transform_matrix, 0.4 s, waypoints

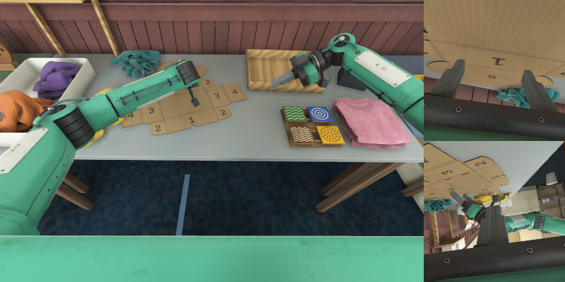R 681 -221 919, -9 84 -53, -99 -10 1, 0. L 809 126 804, 64 21 -74, -31 95 1, 80. Base. Head 0 54. Camera 129 -1 1342, 59 0 -81, 0 -100 0
right matrix: 0.049 -0.995 -0.090 0.681 -0.526 -0.102 0.845 -0.221 -0.849 0.006 -0.528 0.919; gripper: 0.000
left matrix: -0.707 -0.308 0.636 0.809 -0.225 0.951 0.211 0.126 -0.671 0.006 -0.742 0.804; gripper: 0.080
base: 0.000 0.000 0.000
head: 0.001 0.941

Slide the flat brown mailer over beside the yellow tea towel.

right matrix: 0.049 -0.995 -0.090 0.681 -0.525 -0.102 0.845 -0.221 -0.849 0.006 -0.528 0.919
left matrix: -0.707 -0.309 0.636 0.820 -0.225 0.951 0.212 0.134 -0.671 0.007 -0.742 0.779
